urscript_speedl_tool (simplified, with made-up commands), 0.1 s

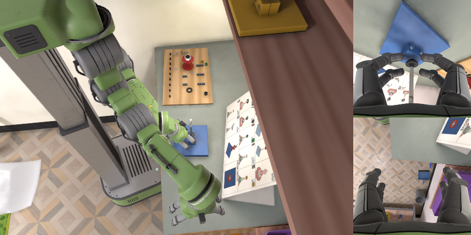R 21 800 165, 0 100 0, 98 0 20, 126, tips 18 -74 147, 18 74 147, -18 74 147, -18 -74 147. L -6 990 521, 37 90 25, -56 0 83, 30, tips 18 23 130, 18 -23 130, -18 -24 130, -18 23 131. Base. Camera 1062, -4 85 53, 100 5 0

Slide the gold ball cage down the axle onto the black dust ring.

right: speedl(in_tool([-0.004, 0.000, 0.002, 0.00, 0.00, 0.00]), a=5)
right: rq_move(0)
right: set_thumb([0.000, 0.000, 0.000])
right: set_index([0.000, 0.000, 0.000])
right: set_middle([0.000, 0.000, 0.000])
right: set_ring([0.000, 0.000, 0.000])
left: speedl(in_tool([0.005, 0.176, -0.034, -0.06, 0.10, -0.11]), a=5)
left: rq_move(196)
left: set_thumb([0.000, 0.000, 0.000])
left: set_index([0.000, 0.011, -0.004])
left: set_middle([0.000, 0.000, 0.000])
left: set_ring([0.000, -0.012, -0.005])
set_base([0.000, 0.000, 0.00])
